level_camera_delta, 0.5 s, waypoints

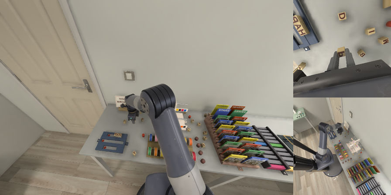R -99 647 470, 1 100 0, 12 0 99, 21. Base. Camera 730, 0 65 76, 100 0 0

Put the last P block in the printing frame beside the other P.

R456501476500596500479 B500500500
